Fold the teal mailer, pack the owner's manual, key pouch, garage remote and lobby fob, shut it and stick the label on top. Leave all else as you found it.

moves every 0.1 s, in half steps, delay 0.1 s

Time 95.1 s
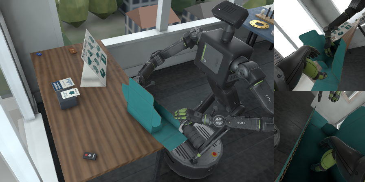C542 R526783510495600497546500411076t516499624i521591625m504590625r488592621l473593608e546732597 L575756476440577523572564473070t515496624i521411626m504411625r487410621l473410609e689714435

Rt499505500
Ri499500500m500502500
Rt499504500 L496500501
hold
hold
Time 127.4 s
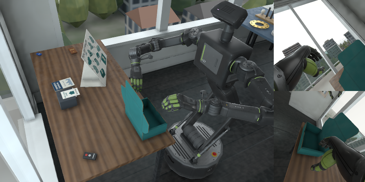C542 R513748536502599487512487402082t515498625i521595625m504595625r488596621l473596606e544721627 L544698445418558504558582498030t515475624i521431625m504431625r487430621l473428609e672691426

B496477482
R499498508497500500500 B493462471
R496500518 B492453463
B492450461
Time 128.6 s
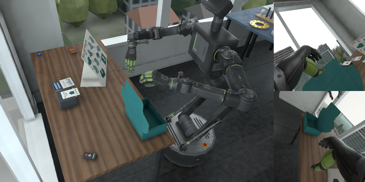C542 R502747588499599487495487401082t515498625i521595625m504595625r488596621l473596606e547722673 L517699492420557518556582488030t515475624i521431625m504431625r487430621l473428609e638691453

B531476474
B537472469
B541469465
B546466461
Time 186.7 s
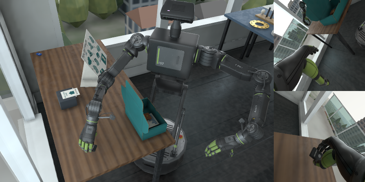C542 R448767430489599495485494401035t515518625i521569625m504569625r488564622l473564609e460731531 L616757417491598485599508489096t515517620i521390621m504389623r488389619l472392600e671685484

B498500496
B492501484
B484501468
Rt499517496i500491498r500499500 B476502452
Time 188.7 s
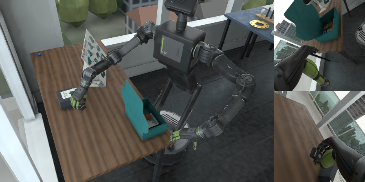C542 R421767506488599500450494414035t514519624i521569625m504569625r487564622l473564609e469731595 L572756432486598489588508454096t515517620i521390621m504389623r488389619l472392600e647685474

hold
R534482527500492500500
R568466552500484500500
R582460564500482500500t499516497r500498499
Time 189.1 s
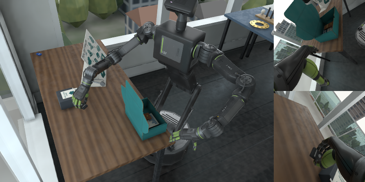C542 R425765509488599499454494412035t514519624i521569625m504569625r487564622l473564609e469732598 L572757432486598490588508453096t515517620i521390621m504389623r488389619l472392600e647685474

R582460564500482500500
R582460561502480499500
R581462560500480497500
R582462561500482497500
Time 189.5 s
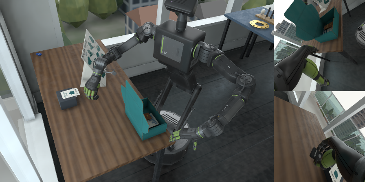C542 R443756522487599497466493406035t514519624i521569625m504569625r487565622l473564609e468735614 L572756432486598489588508454096t515517620i521390621m504389623r488389619l472392600e647685474

R584468560502482499500
R588478557502480499500
R592490554502480499500
R595496552502482499500
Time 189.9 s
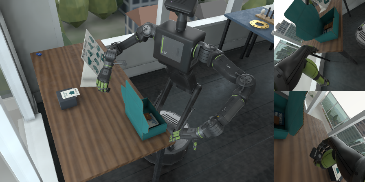C542 R461751533488599496480493402035t514519624i521569625m504569625r487565622l473564609e468734627 L572757432486598490588508454096t515517620i521390621m504389623r488389619l472392600e647686474

R597498545500482497500
R598500535500480497500
R600500526502480499500
R602500507502480499500
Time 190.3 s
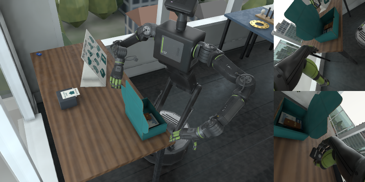C542 R482751542489599494493493400035t514519624i521569625m504569625r487565622l473564609e471735635 L572756432486598490588508454096t515517620i521390621m504389623r488389619l472392600e647686474

R602500487500482500500
R592500467500482500500
R581500451500480500500
R567502432502480499500
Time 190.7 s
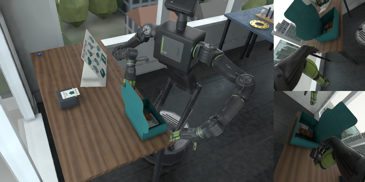C542 R502751537490599493507493400035t514519624i521569625m504569625r487565622l473564609e474741625 L572757432486598490588508454096t515517620i521390621m504389623r488389619l472392600e647686473

R557502419500480500500
R552502412500480500500
R550502409499482498500
R550502409497482500500
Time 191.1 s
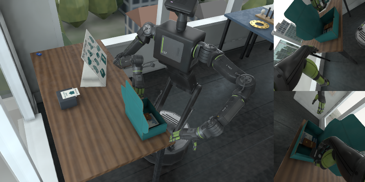C542 R515752519491599493522495403035t514518624i521569625m504569625r487565622l473564609e479745603 L572757432486598490588508453096t515517620i521390621m504389623r488389619l472392600e647686473

R548502410498482501500
R548502410498482501500
R549502407499482498500
R547504409499482498500
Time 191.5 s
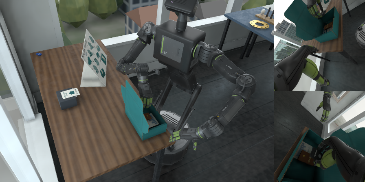C542 R526753499492599491535495406035t514518624i521569625m504569625r487565622l473564609e485743584 L572757432486598489588508454096t515517620i521390621m504389623r488389619l472392600e647685474

R543504417497482500500
R527500448
R508498484497496500500
hold
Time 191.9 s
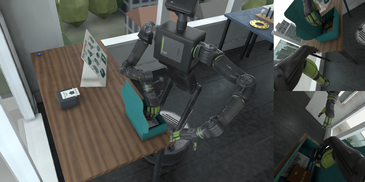C542 R533754484493599491544495410035t514519624i521569625m504569625r487565622l473564609e492738570 L572757432486598490588508454096t515517620i521390621m504389623r488389619l472392600e647685474

hold
hold
hold
R498534501
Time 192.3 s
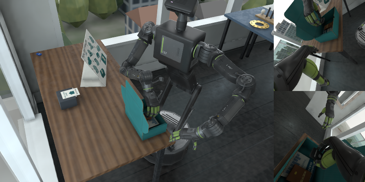C542 R533754485493599490544494411035t514518624i521569625m504569625r487565622l473564609e492738570 L572756432486598489588508454096t515517620i521390621m504389623r488389619l472392600e647685474

R497570502
R494584505
R495574504
R497564502
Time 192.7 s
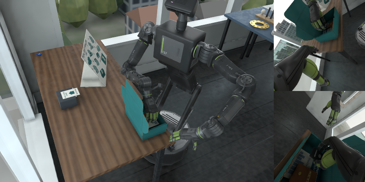C542 R532768485493599490544494411035t514518624i521569625m504569625r487565622l473564609e494742575 L572757432486598490588508454096t515517620i521390621m504389623r488389619l472392600e647685474

R497556502
R500542503
R500528503t501516497r500499500
R500512503
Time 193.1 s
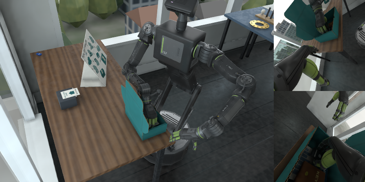C542 R532779485493599490544494411035t514518624i521569625m504569625r487565622l473564609e495746578 L572757432486598490588508454096t515517620i521390621m504389623r488389619l472392600e647685474

hold
R500500503500502500500
hold
hold
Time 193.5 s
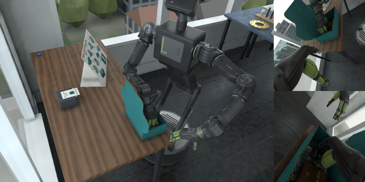C542 R532780484493599489544493410035t514518624i521569625m504569625r487565622l473564609e496747579 L572757432486598489588508454096t515517620i521390621m504389623r488389619l472392600e647685474

Rt500513498i499493499m501496499
Rt500504500i500498500m500499500
Rt500499500i500501500m500501500r500501500l500501500
Rt500497500i500503500m500503500r500504500l500504500
Rt500495500i500505500m500505500r500505500l500506500
Rt500494500i500510500m500510500r500511500l500513500
Rt501494500i500507500m500507500r500512500l500513500
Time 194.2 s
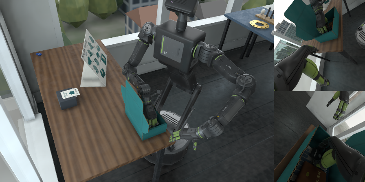C542 R532780484493599490544494410040t514516624i521572626m504572626r487568622l473568609e496747579 L572757432486598490588508454096t515517620i521390621m504389623r488389619l472392600e647685474

Rt501494500l500510500
hold
hold
Rt501497500
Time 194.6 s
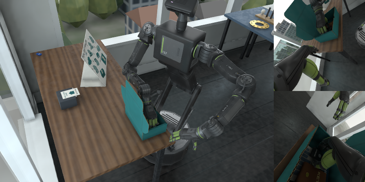C542 R532780484493599490544494410052t515512624i521579626m504579626r487579622l473581610e496747579 L572757432486598490588508454096t515517620i521390621m504389623r488389619l472392600e647685474

hold
Rt501498500
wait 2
R499468506t501499501 L517488520504486505500
R500434507 L533480538508472511500
R502406513t500503501 L540476545511466515500
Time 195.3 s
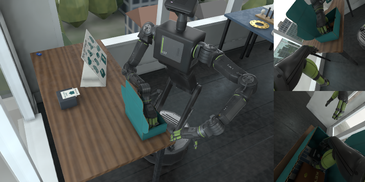C542 R532776485493599490544494410053t515510625i521579626m504579626r487579622l473581610e496746578 L574756434485598490591510460096t515517620i521390621m504389623r488389619l472392600e650685475

R501396522499500498500t500504500 L540476545511466515500
R491396531495502496500 L539478543511466515500
R482400540490506497500 L537478544511466515500
R477402549485508496500e457480519 L537478544511466515500
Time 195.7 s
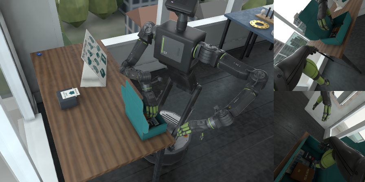C542 R531755489494599487542490410050t516514625i521579626m504579626r487579622l473581610e491742576 L582751443476597493596523485096t515517620i521390621m504389623r488389619l472392600e667686487

R476406555482510493500e447476526 L537476544511468515500
R472406560480512493500e454480531 L539476543511468512500
R471408558480512493500 L537478540511470512500
R465408558481510494500 L523486528506480508500
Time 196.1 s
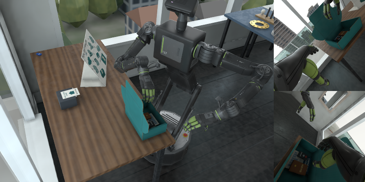C542 R525735500497596473534476409049t516514625i521579626m504579626r487579622l473581610e481738582 L590746452468595494594532511096t515517620i521390621m504389623r488389619l472392600e681689502

R460412554482510493500
R452414550480512493500
R447416546480512493500
R444416548480512493500 L498498501500500500500
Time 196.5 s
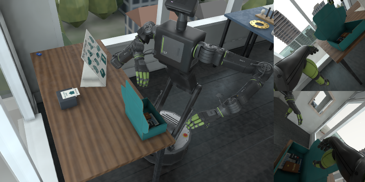C542 R517716511498591459525461411049t516514625i521579626m504579626r487579622l473581610e474735589 L592745454466594493592534517096t515517620i521390621m504389623r488389619l472392600e684689508

R441418548480512493500
R433432544480512493500
R422450539481512494500
R409470534481512494500e495516578
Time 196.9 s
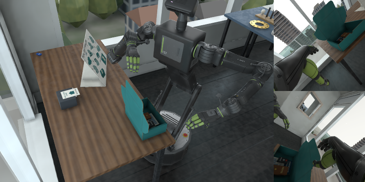C542 R503700519499584446515447417049t516514625i521579626m504579626r487579622l473581610e468731598 L592746454466594493592534517096t515517620i521390621m504389623r488389619l472392600e684689508

R399484531481510494500e507526584
R392492529481510494500e516528583
R391494527481512494500
R393496526481512494500 L501498502
